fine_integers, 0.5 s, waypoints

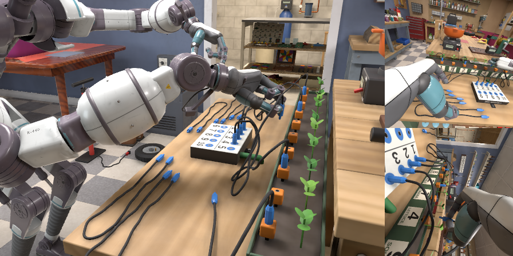R 1003 -52 155, 90 -2 -44, 11 98 18, 0, tips 25 42 134, 27 67 136, 9 56 79. L 692 286 192, 18 -62 -76, -96 -28 0, 50, tips 21 -9 153, 21 -106 154, 8 -54 93. Base. Camera 1084 -857 409, -35 86 -37, 93 37 0
100323,-5183,15544,2287,20178,1153,0,2512,4211,13360,2736,6750,13593,855,5602,7850,69209,28647,19230,20936,-15671,7684,5028,2134,-942,15345,2125,-10600,15437,817,-5421,9288,0,0,0

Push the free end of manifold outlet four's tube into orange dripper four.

103898,-4658,13769,1989,19480,1085,50,2602,5544,12713,3036,5398,12737,857,5605,7842,69222,28646,19217,20925,-15667,7690,4977,2281,-1009,15286,2128,-10606,15439,814,-5373,9250,-6,3,-3
